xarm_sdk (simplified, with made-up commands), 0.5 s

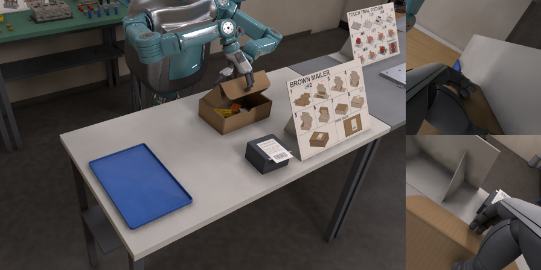R 554 -64 190, -15 23 -96, 98 -11 -18, 61, tips 15 9 124, 21 84 125, 4 86 125. L 425 -16 64, 18 -28 -94, 23 94 -24, 73, tips 15 -3 124, 21 -91 125, 4 -91 125. Base. Camera 1386 -1089 905, -57 56 -60, 67 74 6
right.set_servo_cartesian([553.9, -63.9, 190.3, -169.7, -11.9, 81.5])
right.set_gripper_position(543)
right.move_thumb(15.3, 9.0, 124.5)
right.move_index(21.3, 84.4, 125.3)
right.move_middle(4.4, 86.4, 125.1)
left.set_servo_cartesian([425.1, -15.8, 64.4, -165.9, 13.6, 170.0])
left.set_gripper_position(646)
left.move_thumb(15.2, -3.0, 124.3)
left.move_index(21.1, -91.0, 125.5)
left.move_middle(4.2, -91.0, 125.3)
base.move(0.0, 0.0, 0.0)

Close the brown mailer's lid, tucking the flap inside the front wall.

right.set_servo_cartesian([539.5, -62.8, 175.3, -173.6, -12.2, 82.4])
right.set_gripper_position(527)
right.move_thumb(15.3, 8.5, 124.5)
right.move_index(21.3, 84.1, 125.4)
right.move_middle(3.5, 82.8, 125.1)
left.set_servo_cartesian([425.9, -15.6, 64.1, -165.9, 13.5, 170.1])
left.set_gripper_position(643)
left.move_thumb(14.8, -2.9, 124.3)
left.move_index(21.0, -91.2, 125.3)
left.move_middle(3.2, -90.1, 125.3)
base.move(-0.1, 0.1, 0.0)
